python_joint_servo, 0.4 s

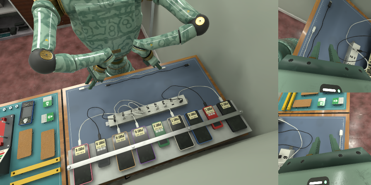R joints 92 12 -130 125 120 -131 61, 299 -208 114, 21 -68 -70, -96 -29 0, 32. L joints 84 32 -115 131 116 -136 78, 296 225 117, 9 53 -84, 97 16 20, 29. Torso joints 389. Base. Camera 805 -52 832, -45 13 -88, 30 95 -1
right.servo_j([1.610, 0.217, -2.260, 2.183, 2.097, -2.292, 1.058])
right.gripper.move(0.032)
left.servo_j([1.463, 0.561, -1.999, 2.281, 2.025, -2.367, 1.367])
left.gripper.move(0.029)
torso.move(0.389)
base.move(0.000, 0.000, 0.000)

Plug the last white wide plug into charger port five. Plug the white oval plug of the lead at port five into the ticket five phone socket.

right.servo_j([1.535, 0.248, -2.294, 2.159, 2.095, -2.206, 1.189])
left.servo_j([1.428, 0.452, -2.150, 2.240, 2.093, -2.435, 1.321])
